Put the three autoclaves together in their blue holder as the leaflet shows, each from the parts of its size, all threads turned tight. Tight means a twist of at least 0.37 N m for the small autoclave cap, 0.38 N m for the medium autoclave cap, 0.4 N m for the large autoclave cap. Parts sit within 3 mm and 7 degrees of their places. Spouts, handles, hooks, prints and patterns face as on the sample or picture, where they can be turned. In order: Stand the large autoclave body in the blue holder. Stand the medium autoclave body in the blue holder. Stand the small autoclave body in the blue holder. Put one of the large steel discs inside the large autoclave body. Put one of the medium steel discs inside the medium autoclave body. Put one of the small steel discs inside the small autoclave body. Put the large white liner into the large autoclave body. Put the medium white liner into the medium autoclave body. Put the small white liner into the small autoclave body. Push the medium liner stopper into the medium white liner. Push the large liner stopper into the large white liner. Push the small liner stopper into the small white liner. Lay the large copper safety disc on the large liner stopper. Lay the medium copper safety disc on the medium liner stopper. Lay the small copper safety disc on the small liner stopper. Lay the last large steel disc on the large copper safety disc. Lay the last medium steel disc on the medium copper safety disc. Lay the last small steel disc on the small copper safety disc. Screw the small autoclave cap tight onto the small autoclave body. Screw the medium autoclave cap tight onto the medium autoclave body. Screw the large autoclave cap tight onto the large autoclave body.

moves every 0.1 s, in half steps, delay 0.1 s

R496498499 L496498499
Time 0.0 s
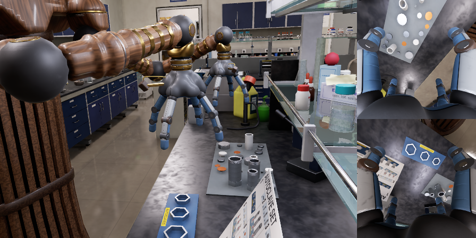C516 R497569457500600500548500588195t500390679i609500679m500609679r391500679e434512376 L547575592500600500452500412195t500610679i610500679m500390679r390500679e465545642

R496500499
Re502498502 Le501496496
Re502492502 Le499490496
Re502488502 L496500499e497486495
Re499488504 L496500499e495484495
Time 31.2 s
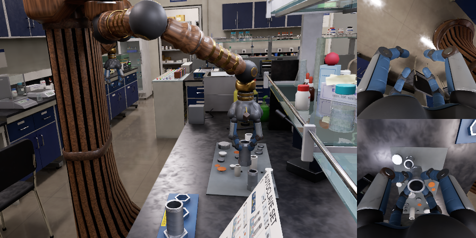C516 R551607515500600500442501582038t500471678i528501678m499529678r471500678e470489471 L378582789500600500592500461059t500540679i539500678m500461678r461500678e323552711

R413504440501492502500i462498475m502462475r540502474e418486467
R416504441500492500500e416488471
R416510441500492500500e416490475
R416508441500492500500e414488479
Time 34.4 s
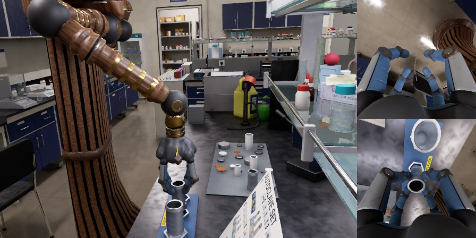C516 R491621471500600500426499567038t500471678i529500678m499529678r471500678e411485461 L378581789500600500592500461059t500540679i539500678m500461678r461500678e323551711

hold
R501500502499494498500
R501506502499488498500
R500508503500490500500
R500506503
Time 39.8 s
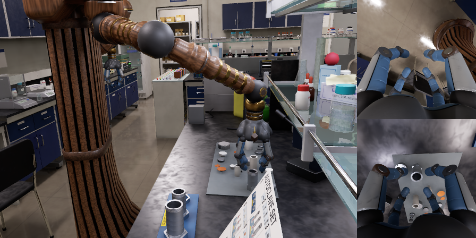C516 R563623513500600500448500585068t500456679i544500678m500543678r456500679e480504476 L378581789500600500592500461059t500540679i539500678m500461678r461500678e323551711

R496498501
R494498499
hold
hold
hold
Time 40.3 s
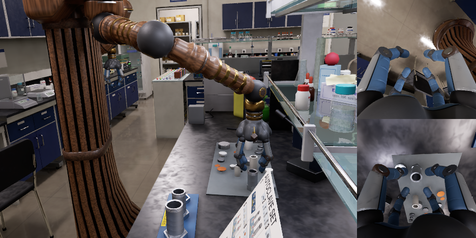C516 R563623513500600500448500585068t500456679i544500678m500543678r456500679e479504476 L378581789500600500592500461059t500540679i539500678m500461678r461500678e323551711

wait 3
R497512502t500505500i496500500m500496500r504500500
R497526502i491500500m500491500
R498538501t500505500i496500500m500496500r504500500
R499540498t500505500i496500500m500496500r504500500
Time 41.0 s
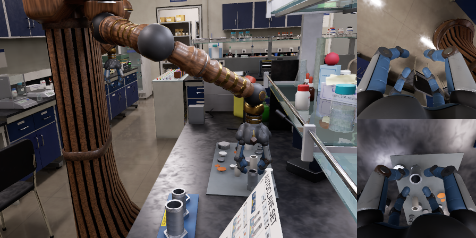C516 R563628513500600500448500585057t500461679i538500678m500538678r460500679e480507477 L378582789500600500592500461059t500540679i539500678m500461678r461500678e323551711

R498534501i497500500m500497500r504500500
R498520501r504500500
Rt500505498i494500498m500494498r507500498
Rt500501500i499500500m500499500r501500500e503494500
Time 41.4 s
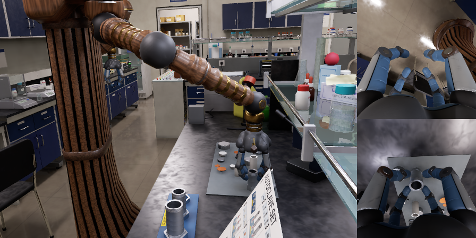C516 R563634513500600500448500585046t500467678i533500678m500533678r466500678e480511478 L378581789500600500592500461059t500540679i539500678m500461678r461500678e323551711

R497498500r500500501
Rt500498501r499500501
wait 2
Rt500505500i496500501m500496501r505500500
R498496501500502500500
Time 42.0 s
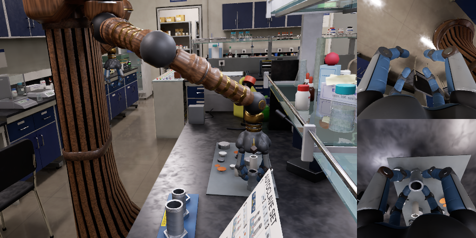C516 R563634513500600500448500585049t500466679i534500678m500534678r465500679e481511478 L378581789500600500592500461059t500540679i539500678m500461678r461500678e323551711

Rt500505500i495500500m500495500r505500500
R498498501500502500500t500505500i494500500m500494500r505500500
Rt500505500i494500500m500494500r505500500
R497498502500502500500t500505500i494500500m500494500r505500500
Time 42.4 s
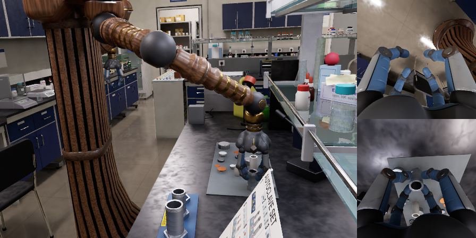C516 R563634513500600500449500586035t500473679i527500680m500528680r472500679e481511478 L378581789500600500592500461059t500540679i539500678m500461678r461500678e323551711

R497498502500504500500t500502499i498500499m500497499r502500499
Rt500512494i483500491m500483491r517500491
Rt500523487i468500480m500468480r532500481
R498498501500502500500t500530481i459500471m500459471r541500472
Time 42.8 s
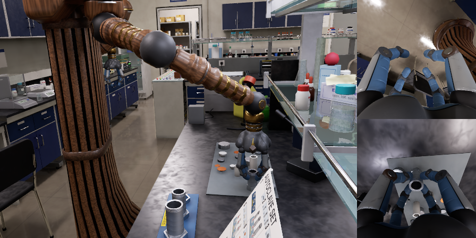C516 R563634513499600500451500587032t500474679i525500679m500526679r473500679e480511478 L378581789500600500592500461059t500540679i539500678m500461678r461500678e323551711

R498494501
R498490501
R498478501i461499473m501460472
R496464501
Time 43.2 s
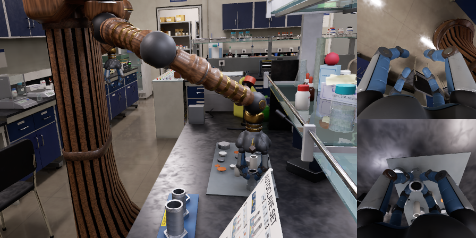C516 R563633513499600500452500587030t500475678i524501678m499525679r474500678e480510478 L378581789500600500592500461059t500540679i539500678m500461678r461500678e323551711

R485454496
R472448493499502498500e474462479
R449458488500506500500e460464473
R427476482500506500500e441474467
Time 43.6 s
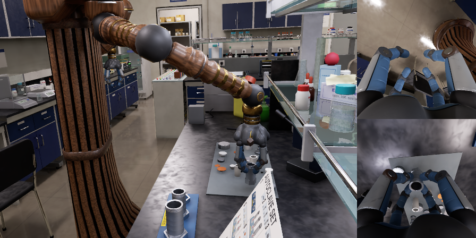C516 R559624512500600499453501588030t500475678i524501678m499525679r474500678e474503473 L378581789500600500592500461059t500540679i539500678m500461678r461500678e323551711

R410488477502506499500e429478465
R404490474502506499500t500528482i462498473m502459471r540501472e422474466
R399492475501506502500
R399490475501506502500
